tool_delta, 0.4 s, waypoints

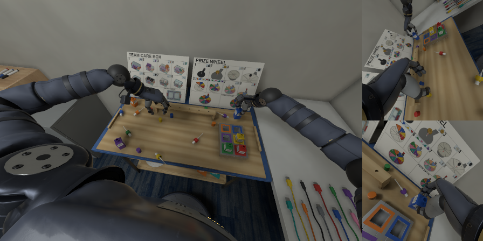R 331 509 458, -1 100 0, 5 0 100, 29, tips 15 25 124, 23 69 126, 7 69 125, -10 41 57, -22 41 51. L -110 433 384, 0 100 0, -98 0 -21, 39, tips 15 -20 124, 24 -74 126, 6 -74 126, -10 -40 66, -22 -39 59. Base. Head 23 53. Camera 625, 0 79 61, 100 0 0

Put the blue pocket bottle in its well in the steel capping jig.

R504423497501500511485t502519495i499491498m499491497r500502499l500500500 L500500500500500500499t500500500i500499500m500499500r500500500l500500500
